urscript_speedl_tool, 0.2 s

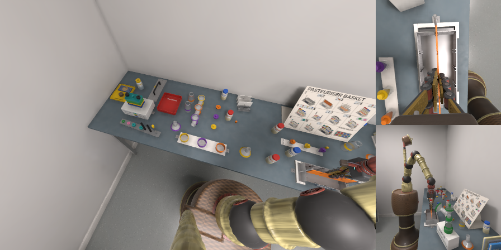R 785 796 115, 5 100 -2, -29 0 -96, 2. Base. Camera 896, 0 88 47, 100 0 0

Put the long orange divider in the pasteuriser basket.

speedl(in_tool([-0.011, 0.000, 0.011, 0.00, 0.00, 0.00]), a=5)
rq_move(254)
set_base([0.000, 0.000, 0.00])
